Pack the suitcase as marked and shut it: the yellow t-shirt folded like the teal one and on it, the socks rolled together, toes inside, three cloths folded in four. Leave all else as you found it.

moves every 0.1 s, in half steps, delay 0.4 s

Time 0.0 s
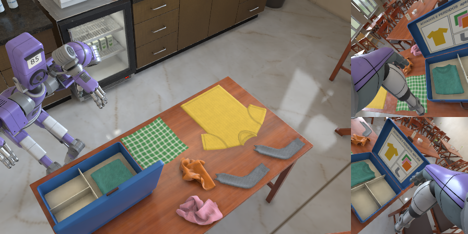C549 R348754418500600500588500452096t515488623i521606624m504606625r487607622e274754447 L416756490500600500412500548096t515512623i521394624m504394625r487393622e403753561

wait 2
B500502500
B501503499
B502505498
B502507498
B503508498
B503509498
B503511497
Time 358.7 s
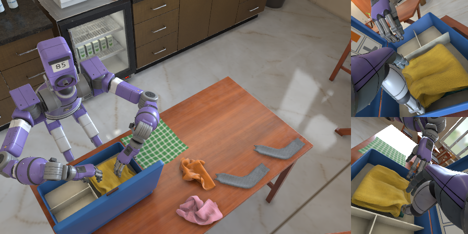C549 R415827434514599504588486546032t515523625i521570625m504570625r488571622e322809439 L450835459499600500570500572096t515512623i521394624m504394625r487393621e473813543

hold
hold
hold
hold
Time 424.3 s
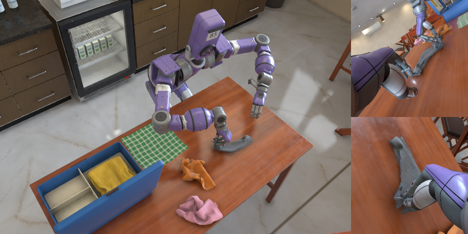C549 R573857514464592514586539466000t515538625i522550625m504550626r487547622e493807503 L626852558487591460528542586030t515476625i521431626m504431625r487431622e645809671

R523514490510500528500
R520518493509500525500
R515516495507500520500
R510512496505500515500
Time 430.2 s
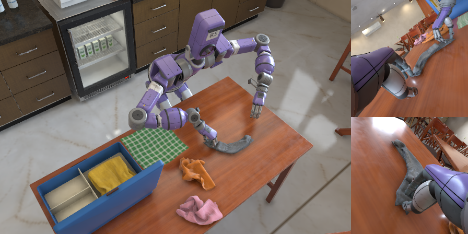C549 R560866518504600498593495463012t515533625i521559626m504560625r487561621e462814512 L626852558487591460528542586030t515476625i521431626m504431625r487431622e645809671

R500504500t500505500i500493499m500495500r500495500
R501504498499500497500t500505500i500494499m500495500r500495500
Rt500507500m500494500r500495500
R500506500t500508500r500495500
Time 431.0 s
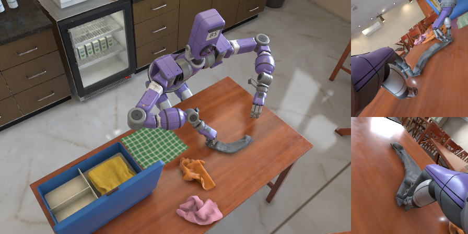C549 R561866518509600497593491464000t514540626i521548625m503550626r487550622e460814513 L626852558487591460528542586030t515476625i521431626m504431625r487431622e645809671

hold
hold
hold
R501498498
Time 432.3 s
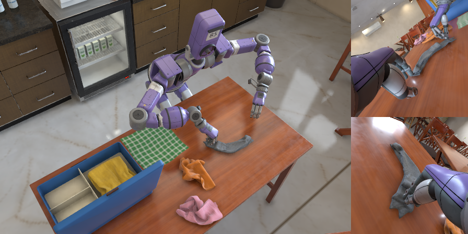C549 R562862518499600500593500463000t514543625i522548625m504547626r487547622e467812510 L626852558487591460528542586030t515476625i521431626m504431625r487431622e645809671

Rt501501499
hold
hold
hold
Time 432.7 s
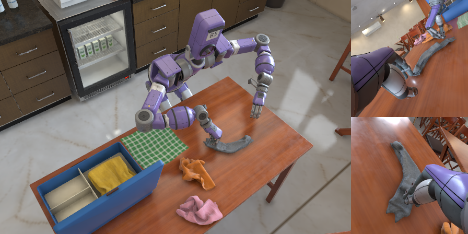C549 R564860517492600503593509464000t514542625i522549625m504548626r487547622e471811508 L626852558487591460528542586030t515476625i521431626m504431625r487431622e645809671

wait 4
Ri501503501
hold
hold
Rt501503499i500502500
hold
R497500501t501501499i500502500m500501499r500501500
R492500503499500497500t501496500i501509502m500506500r500506500
R490500504497500492500t501488499i501517501m500510500r500510500
R487502506496500490500t501485500i501519502m500512500r500514500
R487506506497500490500t501488499i500514499m500512500r500511500
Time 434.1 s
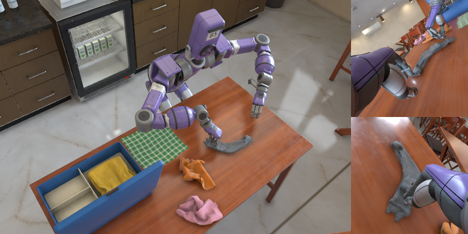C549 R564860517492600503593509464000t513540625i521549625m504550626r487551622e471811508 L626852558487591460528542586030t515476625i521431626m504431625r487431622e645809671

R490508504497500492500t501494500m500509500r500508500
R495510502497500492500
R497514501499500493500t501500500i499500499
R497518501
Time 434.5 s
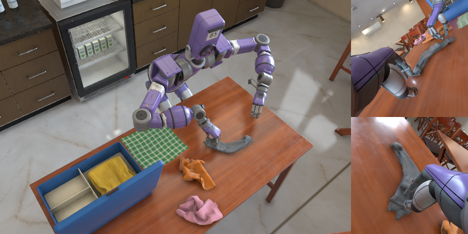C549 R562860518498600501593503463019t514528625i522564627m504561625r487562622e465812510 L626852558487591460528542586030t515476625i521431626m504431625r487431622e645809671

R499520502499500497500t500501500
R500520500
R500516500e504500500
R500512500
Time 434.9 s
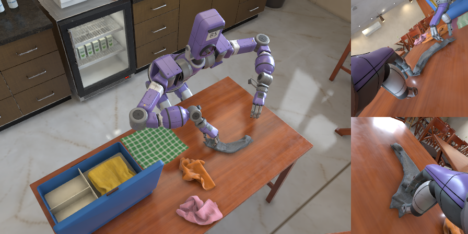C549 R561862518503600499593497463028t515525624i522568626m504568625r487568622e463812512 L626852558487591460528542586030t515476625i521431626m504431625r487431622e645809671

hold
hold
hold
R503504499t500504500i500497500m500496500r500495500
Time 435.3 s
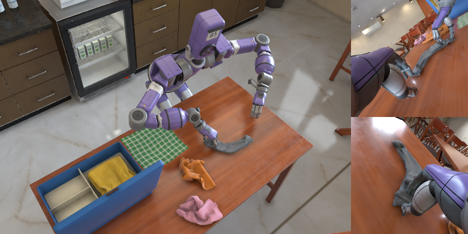C549 R561866518504600499593496463027t515526624i521567625m504568625r487568622e462813512 L626852558487591460528542586030t515476625i521431626m504431625r487431622e645809671

Rt500505500i500496500m500495500
R503504499r500495500
R503504497499500497500t501505500i500496500m500495500r500495500
R503504497t501504500i500496500m500495500r500495500
R503504499499500497500t500504500i500496500m500495500r500495500
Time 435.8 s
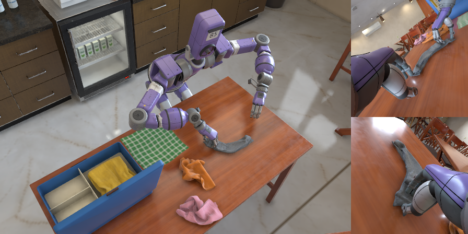C549 R561866518504600499593496463025t514527624i521566625m504566625r487566622e463813512 L626852558487591460528542586030t515476625i521431626m504431625r487431622e645809671

R503504497499500497500t500504500i500496500m500495500r500495500
R503504497497502497500t500504500i500496500m500495500r500495500
R503504499498502495500t500504500i500496500m500495500r500495500
R500504500498500495500t500504500i500496500m500495500r500494500
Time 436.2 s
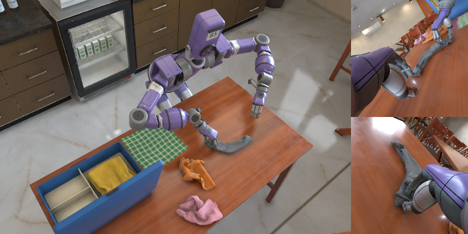C549 R562866518505600498593495464015t515531624i521562625m504561625r487560622e463814512 L626852558487591460528542586030t515476625i521431626m504431625r487431622e645809671

Rt500504500i500496500m500494500r500494500
Rt500504500i500495500m500494500r500494500
R501506498t500505500i500495500m500494499
R501506498t500506500i500494500
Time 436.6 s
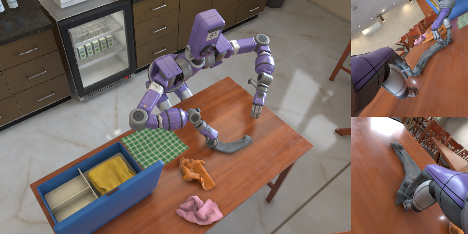C549 R562866518507600497593492463006t515536624i521557625m504555626r487554622e462814512 L626852558487591460528542586030t515476625i521431626m504431625r487431622e645809671

Rt500502499i500493498
Rt501508497i500495498m501495498
Rt501514496i499493498m501494498
Rt501519494i499493497m501494497
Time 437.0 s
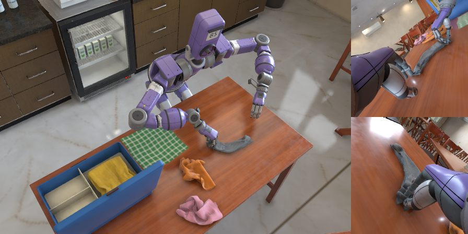C549 R563866518509600496593490463000t515537625i521553626m503551627r487548622e462814512 L626852558487591460528542586030t515476625i521431626m504431625r487431622e645809671

hold
Rm501494497
R500502500502500501500
R500496500501500503500
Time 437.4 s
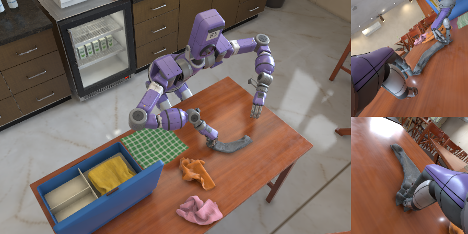C549 R563866518509600496593490463000t515536626i521551626m504549626r487547622e462814512 L626852558487591460528542586030t515476625i521431626m504431625r487431622e645809671

R500488500501500503500
R500480500502500505500
R505476498504500510500
R511478494507500516500
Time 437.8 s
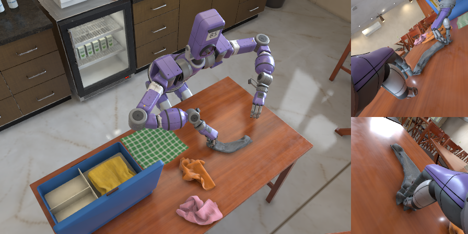C549 R563866518508600497593491463000t515538625i522552626m504550627r487547622e462814512 L626852558487591460528542586030t515476625i521431626m504431625r487431622e645809671

R516482492509500521500
R522486489510500523500
R526490489508500523500
R526494489508500523500
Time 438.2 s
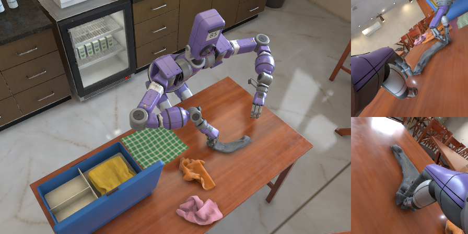C549 R563863518504600499593496463000t515538625i522552626m504550627r487547622e464813511 L625852558487591460528542586030t515476625i521431626m504431625r487431622e645809671

R526498489507500520500
R526500489507500516500e549490490
R526502489504500510500e540490492
R523506490499500502500
